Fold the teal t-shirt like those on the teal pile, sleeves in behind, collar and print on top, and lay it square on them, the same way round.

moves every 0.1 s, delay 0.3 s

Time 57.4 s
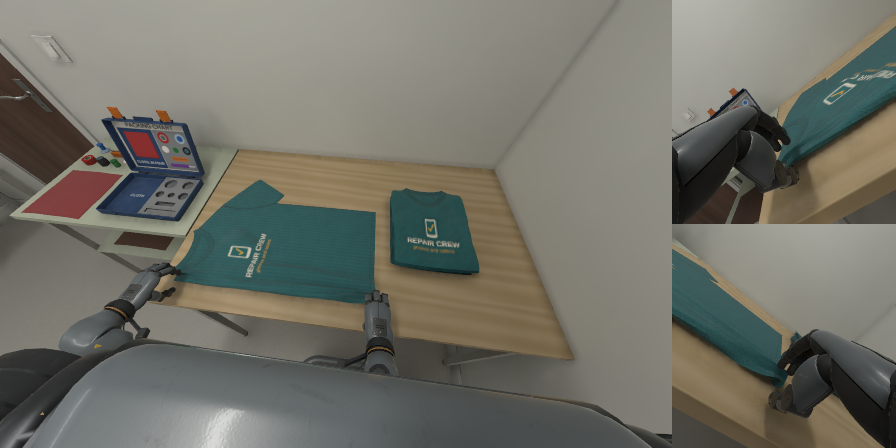C554 R524671294506589545512455589036t517520623i526573625m506573624r485573621e594609212 L370671315506590544488545411036t517479624i526427625m506427625r485427621e382577215 E507554

R500491497 L500492497
L500497500
hold
L500500500
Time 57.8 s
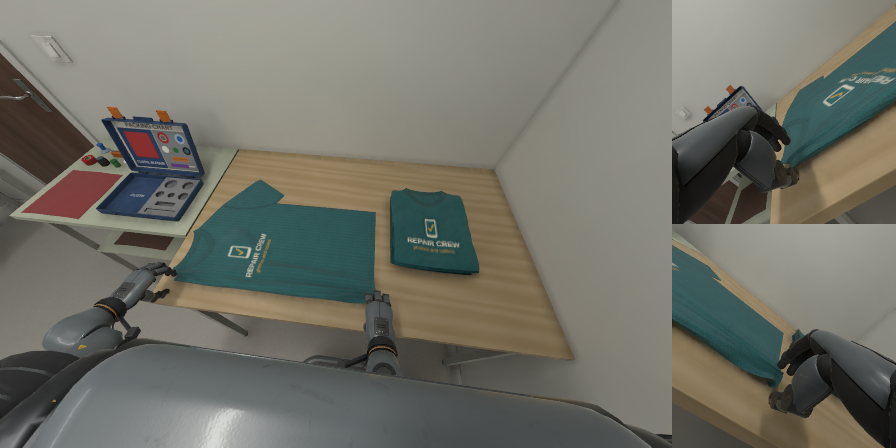C554 R524666291505592538513462592036t517520623i526573625m506573624r485573621e595608210 L370666312505593537488538408036t517479624i526427625m506427625r485427621e381570212 E507554

Rt500497500i500503500m500503500r500503500 L500499500t500503500i500497500m500497500r500497500
R500495503499500501500t500491500i501509500m500509500r499509500 L500495503498501501500t500509500i501492500m500492500r499491500
R500490507497500501500t500486500i501514500m500514500r499513500 L500490507497501501500t500514500i501487500m500487500r499486500
R500486511496500501500t500486500i501514500m500514500r499514500 L501486510496500500500t500514500i501486500m500486500r499486500
R500483513495500501500 L502483512495500500500t500510500
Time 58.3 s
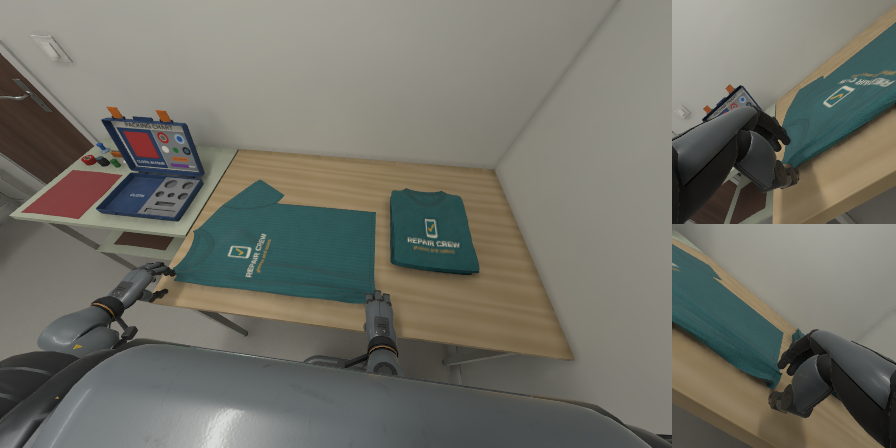C554 R524665291506593537512462592037t517520623i526573625m506574624r485574621e595608209 L370665312505593537488537408037t517480624i526426625m506426625r485427621e381569211 E507554

R501481515494500500500e500503510 L501481514495500501500
R501481517494500500500 L502481516494500501500
R501484521493500501500 L502484519494500501500
R501488523493500501500 L502488522493501501500
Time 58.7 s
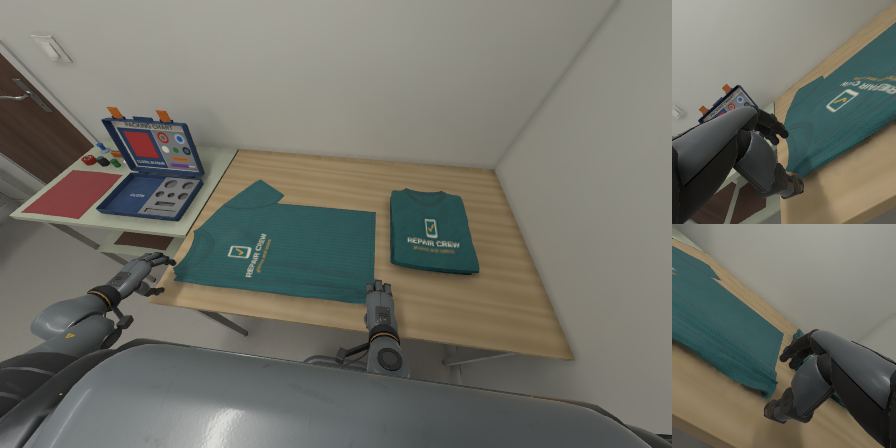C554 R524659295504595532513468594067t517505623i527589625m506589624r484589621e595608210 L370659316505595531487531406067t517494624i527411625m506411625r484411621e378564214 E507554

R501493525495500501500 L503493525494501501500
R501498527496500501500 L503497527496500501500
R502500529496500501500e495506524 L503500528496500500500
R503499531497500500500e495505527 L503500530496500500500
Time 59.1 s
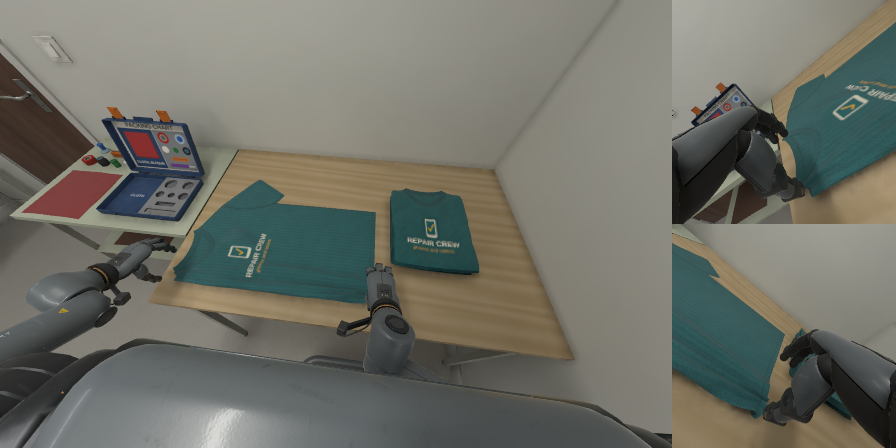C554 R524653304503598522513478597070t517504623i527590625m506590624r484590621e593611217 L371653324503598522486522403070t517497624i527410625m506410625r484410621e375557221 E507554

R502499533497500500500e493505527 L504499532497500501500
R502500534496500500500e492503527 L504500533497500501500
R503500535497500501500e493502528 L504500534496500500500
R503500536497500501500e493501529 L504500535496500500500
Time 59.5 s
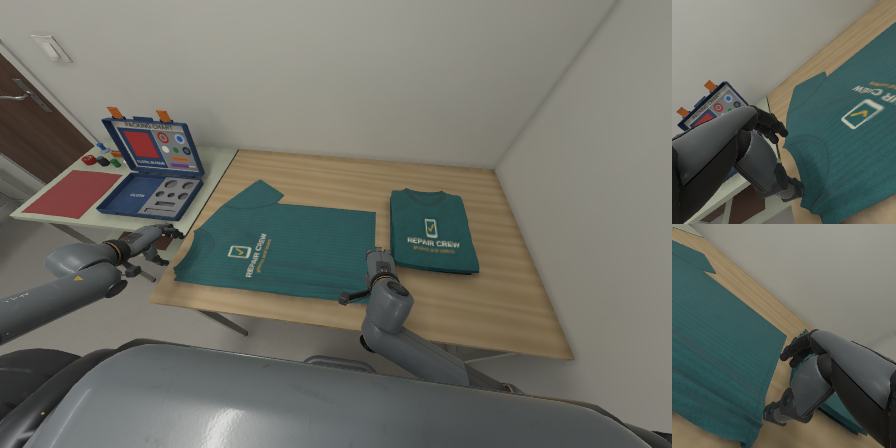C554 R525652316502599516513484598070t517504623i527590625m506590624r484590621e591613227 L372652336503599515486516402070t517497624i527410625m506410625r484410621e372556234 E507554

R503500537497500500500e492500530 L503499536497500501500e504503535
R503500537497500500500e491498530 L503499537497500501500
R503501536497500501500e491496529 L505500536497500501500
R503501535497500501500 L504499535497500501500
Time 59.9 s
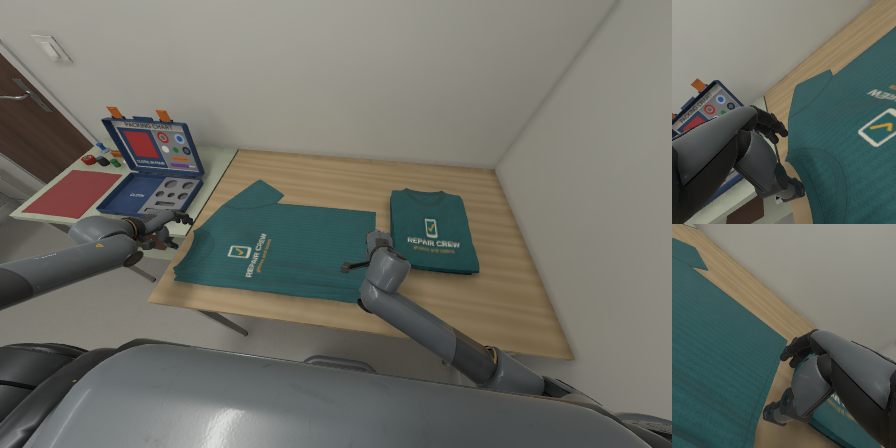C554 R526652331501599510513490599070t517504623i527590625m506590624r484590621e588614240 L374653351502600510486510401070t517497624i527410625m506410625r484410621e372554251 E507554

R503500534498500500500 L504501533497500500500
R503501532498500500500 L504500532498500500500
R503501530498500501500 L503501529498500500500
R502501526498500501500 L503501526498500501500
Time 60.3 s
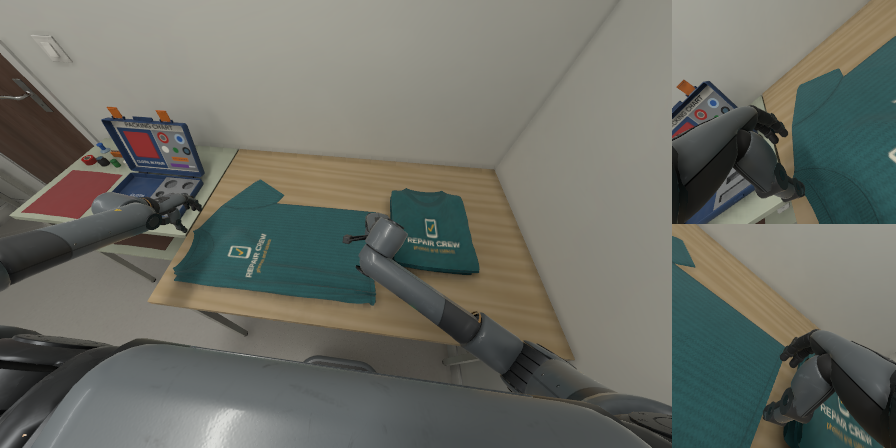C554 R528653347500600505514495599070t517504623i527590625m506590624r484590621e584613252 L375653366500600505486505401070t517497624i527410625m506410625r484410621e375561263 E507554

R503501522 L503500522
R502500518499500500500 L502500517499500500500
R501500510 L501500509
hold
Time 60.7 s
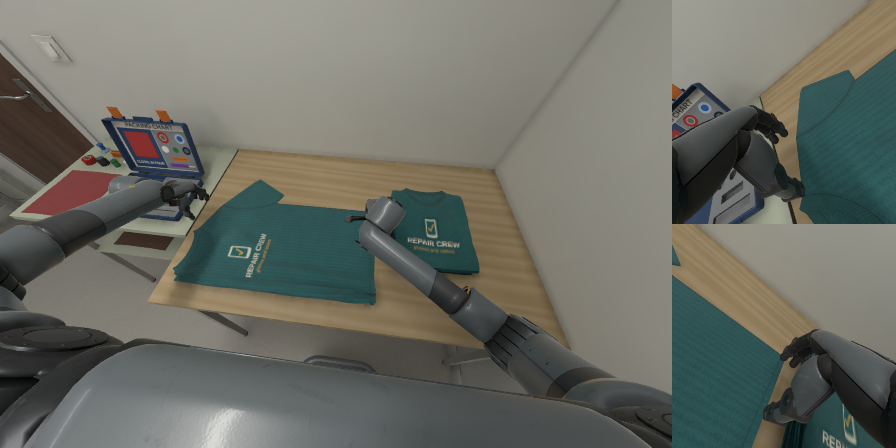C554 R529654360500600501513499599070t517504623i527590625m506590624r484590621e580610263 L377654379500600501486501401070t517497624i527410625m506410625r484410621e381569274 E507554

hold
hold
hold
L500501501
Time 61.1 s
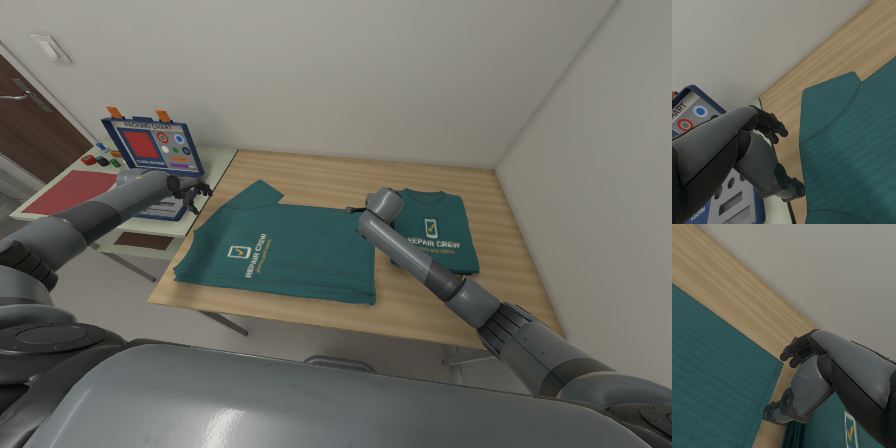C554 R529654365500600500513500599070t517504623i527590625m506590624r484590621e578609266 L377654383500600500486500401070t517497624i527410625m506410625r484410621e384572278 E507554

R500505500e502504501 L500505501e500504501
R500513500e502512501 L500513500e500512500
R500520500e501519500 L500520500e500519500
R500523500e500521500 L500522500e500522500
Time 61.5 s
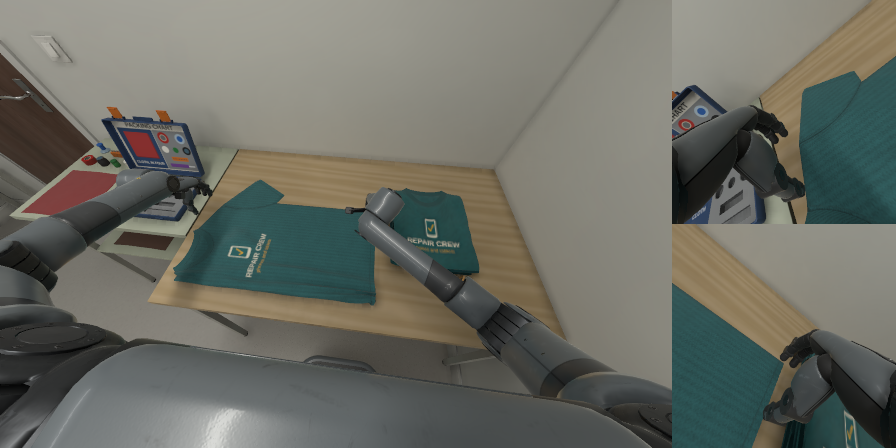C554 R529654365500600500513500599070t517504623i527590625m506590624r484590621e578609266 L377654384500600500486500401070t517497624i527410625m506410625r484410621e384572278 E507554

R500521500e500521500 L500521500e500521500
R500516500e501519500 L500516500e499518499
R500508500e501511500 L500507500
hold
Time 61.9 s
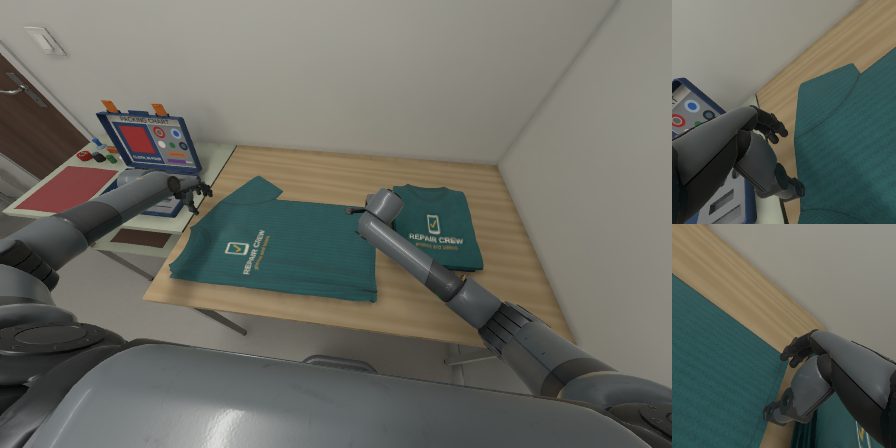C554 R529655365500600500513500599070t517504623i527590625m506590624r484590621e579609267 L377655384500600500486500401070t517497624i527410625m506410625r484410621e384572279 E507554

hold
hold
hold
R500502501 L503502501
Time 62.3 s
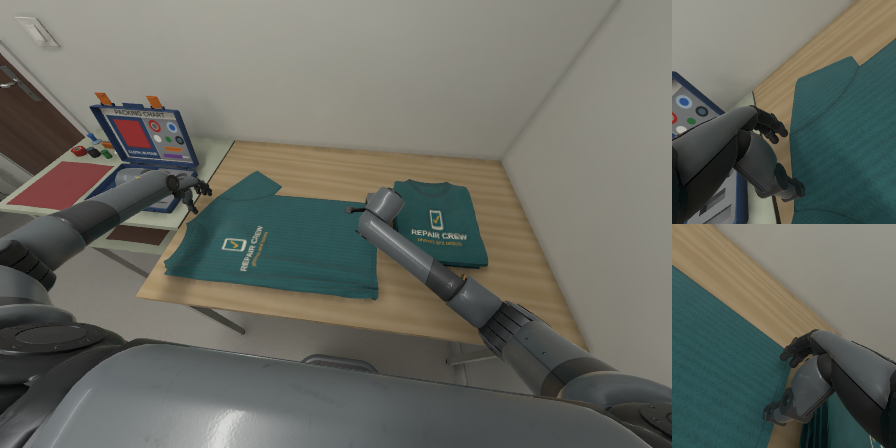C554 R529654365499600500513500599070t517504623i527590625m506590624r484590621e579609267 L377653384500600500486500401070t517497624i527410625m506410625r484410621e384571278 E507554

R501503502 L505504502
R501504503 L507505503
R501505504 L507506503500499500500
R501507504 L508507503
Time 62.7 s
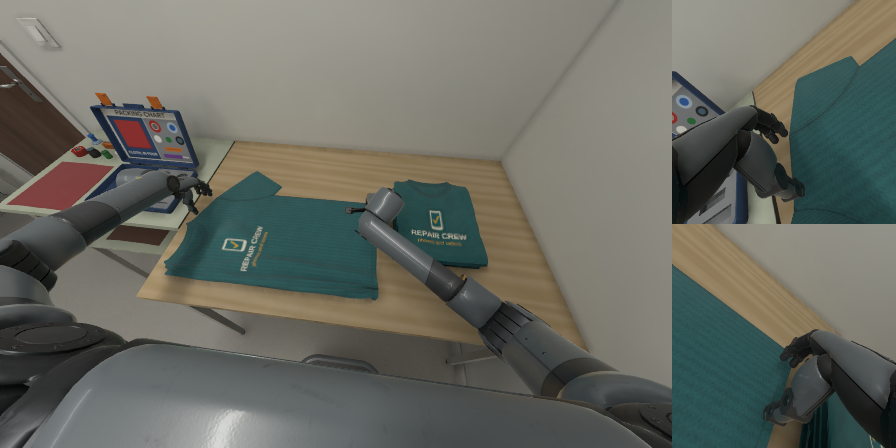C554 R529654365500600500514500599070t517504623i527590625m506590624r484590621e579609267 L378654384500600500486500401070t517497624i527410625m506410625r484410621e384572279 E507554

R500507504501499499500 L507507503501499501500
R500508503 L506508502
R500508502 L504509501500499500500
R501508500 L502508501
